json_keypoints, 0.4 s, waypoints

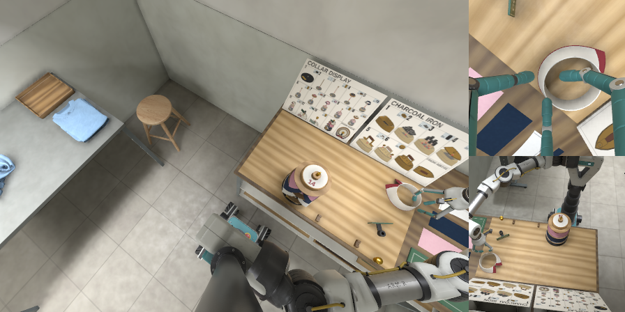R 642 -585 122, -1 0 -100, 97 24 0, 40, tips 0 -26 199, 23 13 200, -23 13 199. Base. Camera 63 21 1037, 29 22 -93, 58 -82 -1
{"arm": {"points": [642.7, -585.5, 242.2, 612.9, -592.5, 122.3, 671.2, -578.1, 122.1], "thumb": [0.0, -26.3, 199.3], "index": [23.0, 13.2, 199.6], "middle": [-22.7, 13.3, 199.5]}, "base": [0.0, 0.0, 0.000]}

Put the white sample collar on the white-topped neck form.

{"arm": {"points": [642.6, -585.9, 233.4, 614.0, -593.0, 113.5, 670.3, -579.1, 113.3], "thumb": [0.0, -25.3, 199.3], "index": [21.0, 12.2, 199.6], "middle": [-21.6, 12.3, 199.5]}, "base": [0.0, 0.4, 0.000]}
